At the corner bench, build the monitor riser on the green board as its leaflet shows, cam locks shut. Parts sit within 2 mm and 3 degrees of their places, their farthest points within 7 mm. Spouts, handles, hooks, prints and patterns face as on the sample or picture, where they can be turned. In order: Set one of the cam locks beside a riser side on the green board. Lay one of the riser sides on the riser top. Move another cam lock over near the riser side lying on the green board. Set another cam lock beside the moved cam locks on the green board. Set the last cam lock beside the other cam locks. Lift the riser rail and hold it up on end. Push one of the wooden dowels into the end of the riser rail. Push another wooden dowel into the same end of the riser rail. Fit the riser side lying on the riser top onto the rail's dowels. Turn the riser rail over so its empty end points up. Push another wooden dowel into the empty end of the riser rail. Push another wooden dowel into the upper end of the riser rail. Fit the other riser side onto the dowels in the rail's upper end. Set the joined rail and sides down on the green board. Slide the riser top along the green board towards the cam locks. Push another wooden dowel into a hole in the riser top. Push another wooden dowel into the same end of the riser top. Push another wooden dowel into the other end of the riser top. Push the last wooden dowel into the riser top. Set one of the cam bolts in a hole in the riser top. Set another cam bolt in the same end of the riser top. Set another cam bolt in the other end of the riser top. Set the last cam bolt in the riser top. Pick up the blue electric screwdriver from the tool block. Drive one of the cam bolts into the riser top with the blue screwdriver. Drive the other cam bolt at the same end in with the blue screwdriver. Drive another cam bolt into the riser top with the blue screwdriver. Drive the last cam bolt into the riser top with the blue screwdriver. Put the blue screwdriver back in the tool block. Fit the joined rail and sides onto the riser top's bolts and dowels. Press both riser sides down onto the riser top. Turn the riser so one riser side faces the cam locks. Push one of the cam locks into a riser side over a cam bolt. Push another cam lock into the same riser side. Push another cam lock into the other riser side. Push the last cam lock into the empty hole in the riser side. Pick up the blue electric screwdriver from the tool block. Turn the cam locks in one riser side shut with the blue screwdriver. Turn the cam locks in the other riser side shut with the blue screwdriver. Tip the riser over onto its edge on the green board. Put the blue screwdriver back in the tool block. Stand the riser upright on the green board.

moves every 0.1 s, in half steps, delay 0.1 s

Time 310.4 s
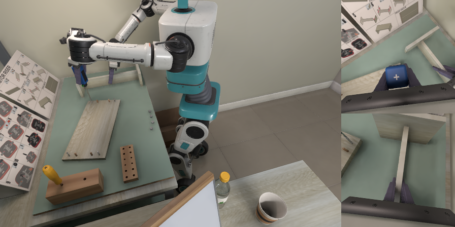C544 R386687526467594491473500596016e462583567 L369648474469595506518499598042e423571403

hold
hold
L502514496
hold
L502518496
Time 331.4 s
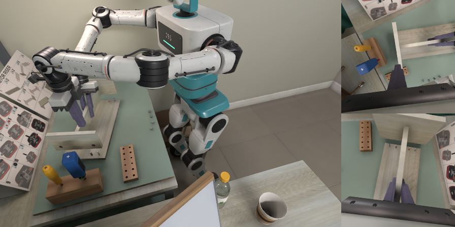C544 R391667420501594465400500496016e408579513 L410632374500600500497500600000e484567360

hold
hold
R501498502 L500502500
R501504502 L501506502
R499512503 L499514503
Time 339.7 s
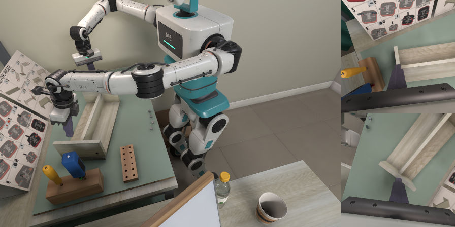C544 R389651473500600500415500448000e416568541 L389650377474597499497500600000e480578363

R500504500
R500506500
hold
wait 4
B499500500
hold
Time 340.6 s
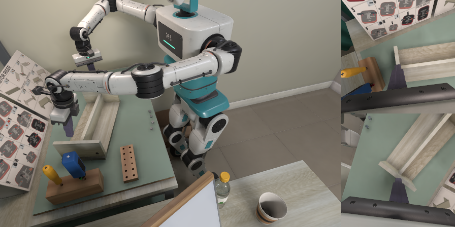C544 R389652473500600500415500448000e416568541 L389651377474597499497500600000e480578363

B498500500
B497500500
B497500500
B497500500
B496500500
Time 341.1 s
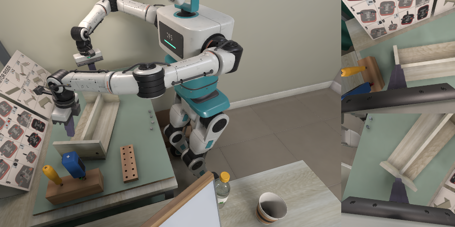C544 R391652474500600500415500448000e417568542 L391651378474597499497500600000e481578364

B496500500
B496500500
B495500500
B495500500
B495500500
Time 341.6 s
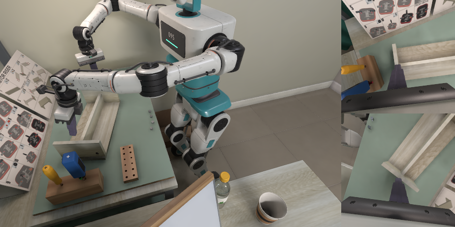C544 R392652475500600500415500448000e419568543 L392651379474597499497500600000e483578365

B495500500
B495500500
B495500500
B495500500
B495500500
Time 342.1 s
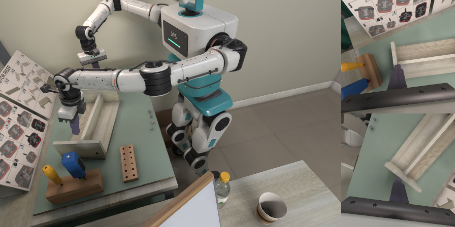C544 R395652476500600500415500448000e421568544 L395651380474597499497500600000e486578366

B495500500
B495500500
B495500500
B501500500
hold
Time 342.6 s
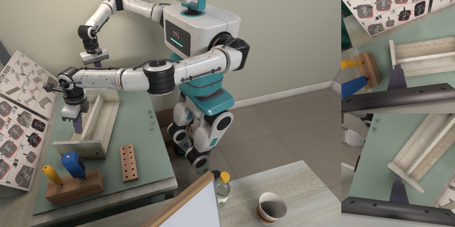C544 R397652477500600500415500448000e424568546 L397651382474597499497500600000e488578368

hold
hold
hold
hold
hold
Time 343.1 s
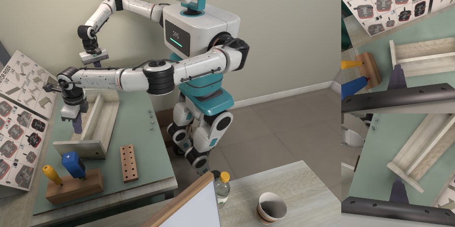C544 R397652477500600500415500448000e423568545 L397651381474597499497500600000e487578367

hold
hold
hold
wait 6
B501500500
B504500500
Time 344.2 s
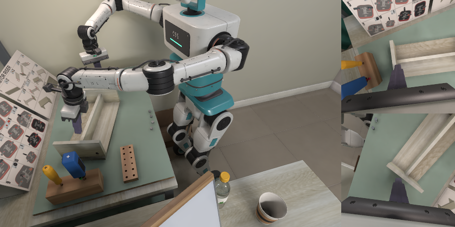C544 R397652477500600500415500448000e423568545 L397651381474597499497500600000e487578367

B506500500
B505500500
R499500498500500500538 L501500502500500500530 B499500500
R501502486500504500500 L517504509502492499500
R499508466500510500500 L535510521503484498500
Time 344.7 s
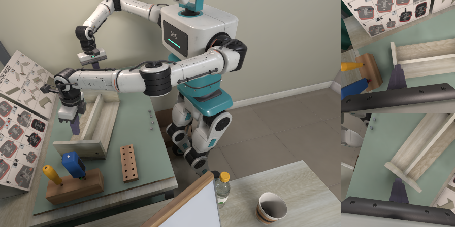C544 R395652476500600500415500448000e422568544 L395651381474597499497500600000e486578366

R491518433500520500500 L561524536509470495500
R487526403500528500500 L587538553511456491500e530490464
R489528386500534500500 L605540564513448490500e525484471
R488528380498536501500 L611540567512446488500e524492474
R485532379498536501500 L611542567512444488500e518500480
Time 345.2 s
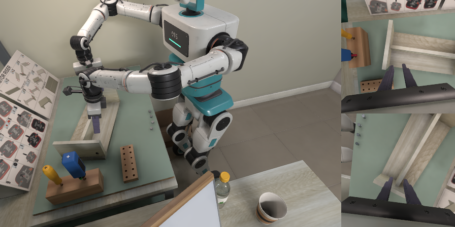C544 R394657456501600501406501467038e416569524 L415658393479598499465494594030e493575358

R486532381499534503500 L612542569512444488500e508504490
R488538400499530503500 L612542569509444488500e504502495
R492544426498522501500 L611542567507442489500
R494554457498512501500 L610540570506442487500
R494560482 L612542569506444487500
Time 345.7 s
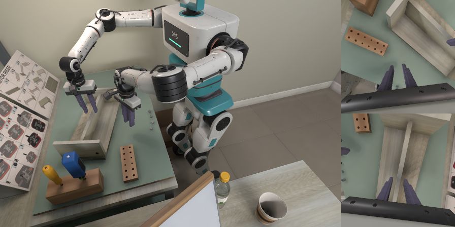C544 R391667427501600501400501495038e418578493 L445669411489599499422492562030e495576356

R496562498498502504500 L608540566505446488500e481524518
R498560501 L601538561503448489500
R498546501 L577528548502458492500
R500532500500498500462 L549518529501472495500
R500514500 L524508514501486497500
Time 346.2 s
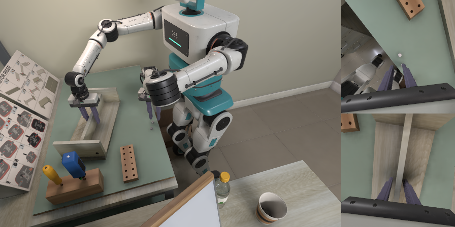C544 R390683425500600500400500498038e419588489 L473680428499600500402499518030e490584361

R500504500
hold
hold
hold
hold
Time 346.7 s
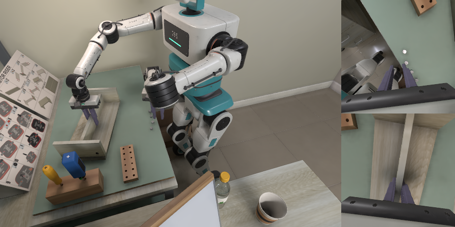C544 R390685425500600500400500497016e419589488 L476681430500600500401500512030e490585362

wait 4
R500496500
R500490500
R500476500 L501500502
R498458501 L501500502
R498448504500492500500
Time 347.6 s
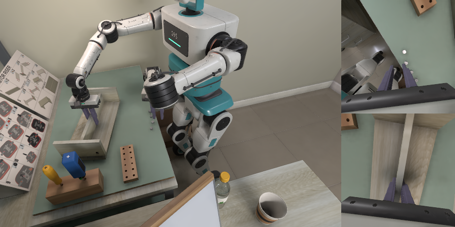C544 R390684426500600501400500497016e419588489 L476681430500600500401500512030e490586362

R502444511498480501500
R501460525498466501500
R498478536500454500500
R499490542502448499500
R498490540500448500500
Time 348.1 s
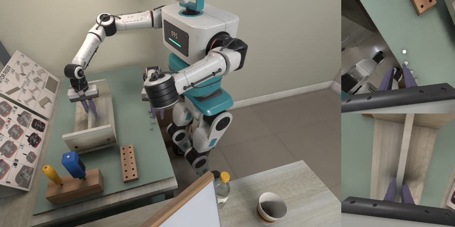C544 R390676432500600500406500466016e417583497 L476681430500600500401500512030e490586362

R500488539500448500500
R501488541501448502500
R499488542501448502500e496484537
R500490539500450500500
R500498532500460500500
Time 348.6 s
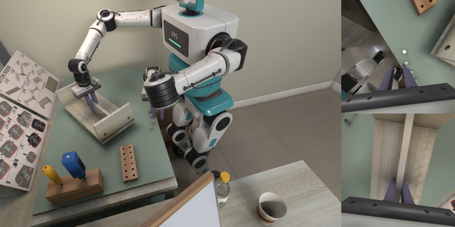C544 R389676443500600500437500422016e415581508 L476681430500600500401500512030e490586362

R501504522501472502500
R501514513501486502500
R500520504500498500500
R503524501
R502520499
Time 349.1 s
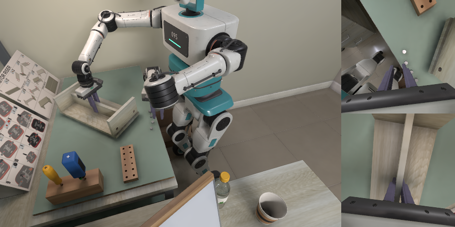C544 R389682448500600500452500412016e414584512 L476681430500600500401500512030e490586362

R500512500
R500504500
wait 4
L499500498
hold
hold
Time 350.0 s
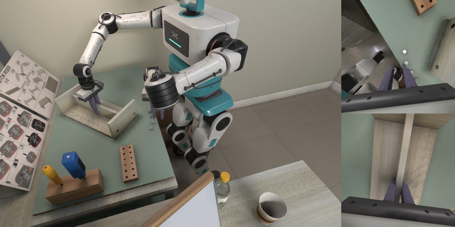C544 R389685448500600500452500412016e414586511 L476681430500600500401500512030e490586362

hold
L500500500500512500500e498494504
L500500500500528500500
L500500500500552500500
L502502499500572500500e496482505
L503500501500584500500
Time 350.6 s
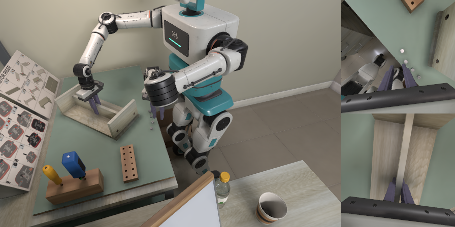C544 R389685448500600500452500412016e414586511 L476681430500600500409500541030e489583363

L501500502500590500500
L503500501499592498500
L503500501499590498500e493480511
L501500502500590500500
L501500502500592500500
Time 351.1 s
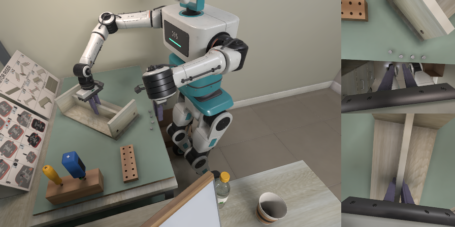C544 R389685448500600500452500412016e414586511 L477681431500600500471500596030e487579365

L503500501500592500500e496484509
L501500502500592500500
L501498502500590500500
L503500501499590498500e494484510
L502500499499592498500
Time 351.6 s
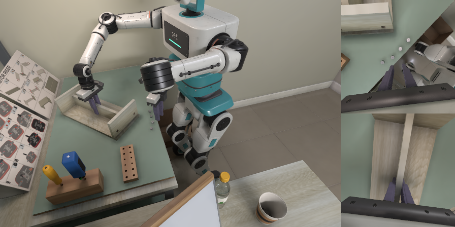C544 R389685448500600500452500412016e414586511 L477681431500600500555500584030e486575367

L501500502500592500500
L503500501500590500500e496484509
L503500501500590500500
L501500502500592500500
L501500502500592500500e497486511
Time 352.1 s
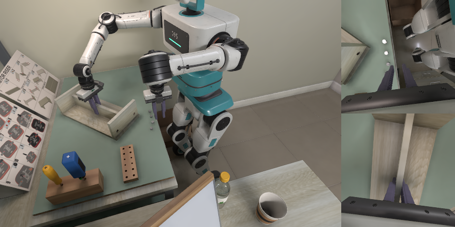C544 R389685448500600500452500412016e414586511 L478681431500600500598500520030e485572369

L501500502500592500500
L501500502500592500500
L502500499500590500500e497486511
L503500501500590500500
L501500502500592500500
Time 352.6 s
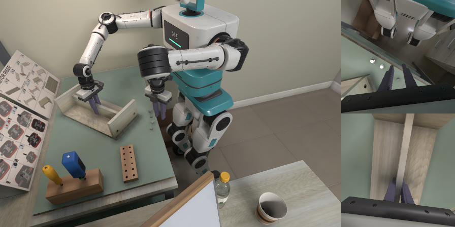C544 R389685448500600500452500412016e414586511 L478681432500600500578500437030e485568372

L501500502500590500500
L500500500500586500500
L500500500500580500500e499486510
L500500500500560500500
L501500502500538500500
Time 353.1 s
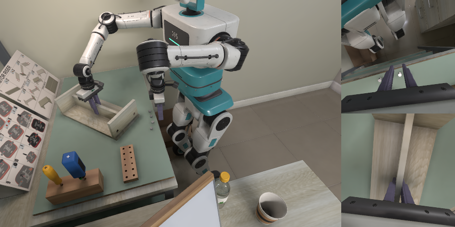C544 R389685448500600500452500412016e414586511 L479681432499600500506500400030e484565375

L502500499500518500500
hold
hold
hold
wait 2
Le503520485
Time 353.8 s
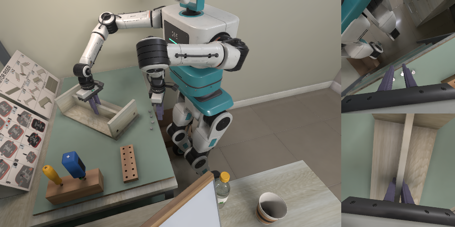C544 R389685448500600500452500412016e414586511 L479681432499600500488500401030e484564375

Le508550463
Le512568453
Le516572456
L498500501e519578461
Le522580466
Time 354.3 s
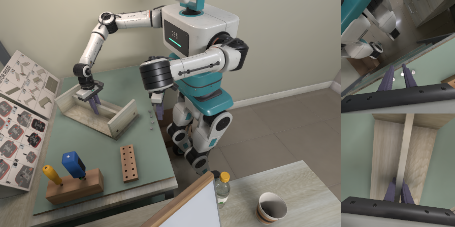C544 R389685448500600500452500412016e414586511 L479681432500600500488500401030e487577366

Le523576475
L500502500e524576481
Le522566487
hold
hold
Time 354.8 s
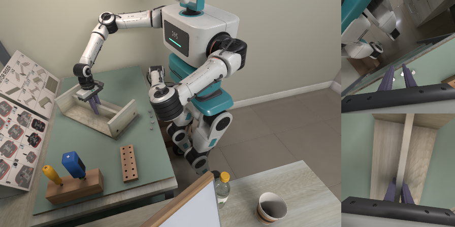C544 R389685448500600500452499412016e414586511 L479681432500600500488500401030e493598360

hold
L491502512500502496500
L475504529498506492500
L454506552497512488500
L438508569497514483500
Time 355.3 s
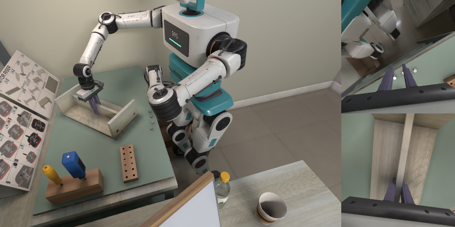C544 R389685448500600500452500412016e414586511 L476681435503600499486500401030e490599364

L437514571497514483500
L446520562498514485500
L465528539499508491500
L484530516501504497470
L496522505
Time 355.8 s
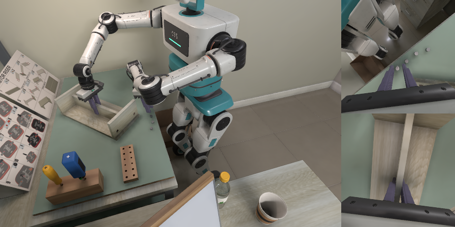C544 R389685448500600500452500412016e414586511 L462687452518598495474500403030e479605388

L497510499
hold
hold
hold
L500498500
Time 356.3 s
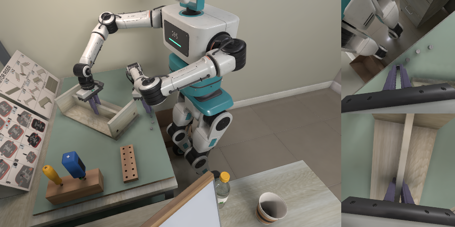C544 R389685448500600500452500412016e414586511 L461689452517598496473501404012e479605388

L500490500
L499478498
L496464493502500503500
L491458489506500510500
L480476474513504522500
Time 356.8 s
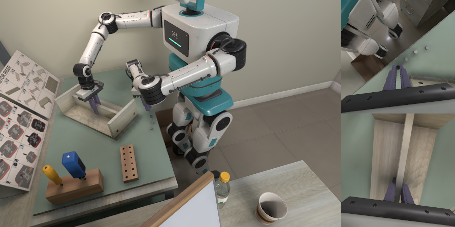C544 R389685448500600500452499412016e414586511 L461683451514599497473501404012e479603386

L471496459517506534500
L465506449523506542500
L460506444526506548500
L459504443525508550500
L460502444525508550500
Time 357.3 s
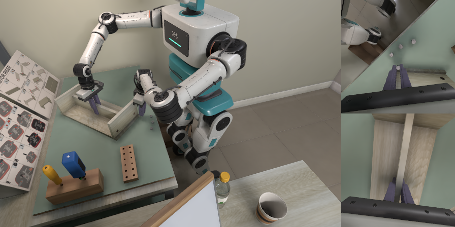C544 R389685448500600500452499412016e414586511 L452682439477596517466508406012e492601362

L460502444523506551500
L461500442521504552500
L463498441522504554500
L463496441522506554500
L466496446518504550500
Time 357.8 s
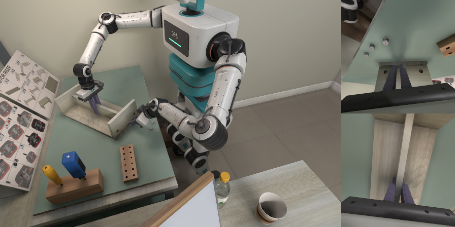C544 R389685448500600500452499412016e414586511 L440682421434564539456509411012e530613341

L471494450515502545500
L473494453515502542500
L476494456514502540500
L479498457512500537500
L485500462511498531500
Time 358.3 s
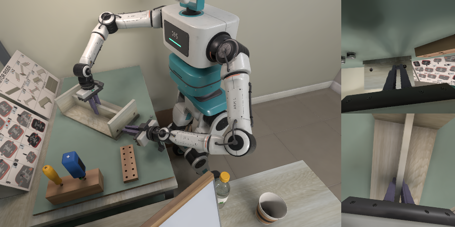C544 R389685448500600500452499412016e414586511 L434680409418532547451503413012e550628346

L489498474509498523500
L494496485505498513500
hold
L497500499
hold
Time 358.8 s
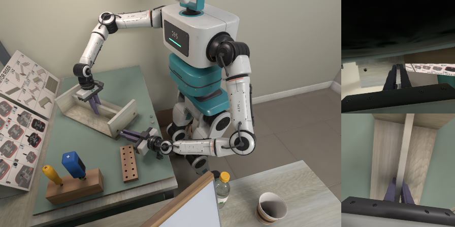C544 R389685448500600500452499412016e414586511 L432680404414517547452500412012e558640357

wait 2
L497500502
L491500505
L484502509498500501500
L481504511
L481502511
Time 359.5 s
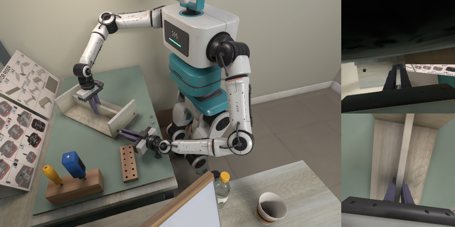C544 R389685448500600500452499412016e414586511 L430680406414517547452500412012e556641357

L483502510
L485502506
L490500506
L491498505
L490498506
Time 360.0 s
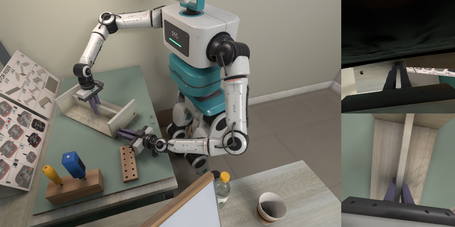C544 R389685448500600500452499412016e414586511 L427681407414518547452500412012e553642358

hold
hold
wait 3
L495496507
L498496508
L498498508
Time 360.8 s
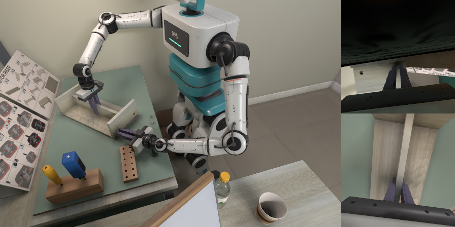C544 R389685448500600500452499412016e414586511 L426681407414518547452499412012e553642358

L496500505
L495500503
L494498501
L495496503
L495494503
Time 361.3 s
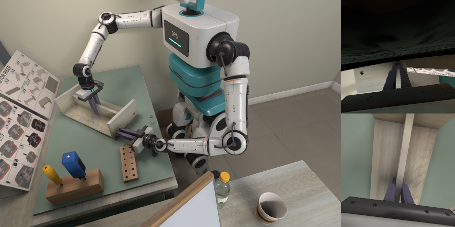C544 R389685448500600500452499412016e414586511 L426681408414518547452500412012e553642358

L496494505
hold
L496496505
hold
L494498506
L492498507
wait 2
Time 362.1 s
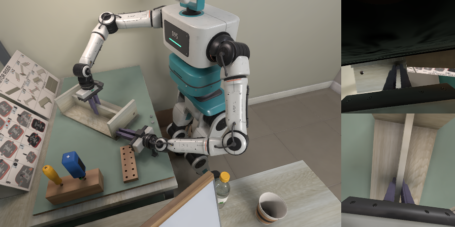C544 R389685448500600500452499412016e414586511 L426681408414518547452500412012e553642358

L493496504
hold
L495494503
hold
L496494505
L501498506
L504498507
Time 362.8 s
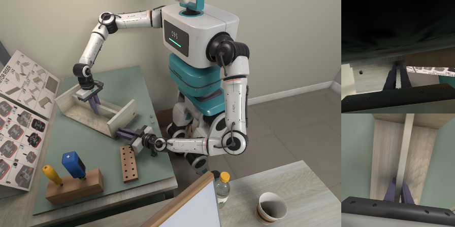C544 R389685448500600500452499412016e414586511 L426680408413518547452499412012e552642358

L504502507
hold
L502504503
L501504502
L500502500
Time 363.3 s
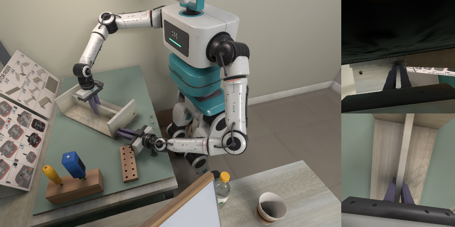C544 R389685448500600500452499412016e414586511 L426680408413517547452499412012e552642359

L500500500
hold
L501500502
L502500503
L500500504
L499500505
hold
